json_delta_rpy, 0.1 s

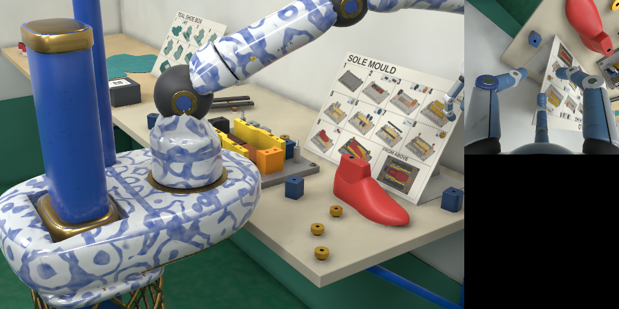R 647 -182 1055, 6 25 -97, -28 94 22, 52, tips 0 -34 146, 30 17 146, -29 17 147. Base. Camera -402 -961 1487, 47 79 -40, 86 -51 -1

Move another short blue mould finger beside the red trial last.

{"arm": {"position": {"x": 0.7, "y": -0.9, "z": -24.4}, "rotation": {"roll": 0.0, "pitch": 0.4, "yaw": -0.4}}}
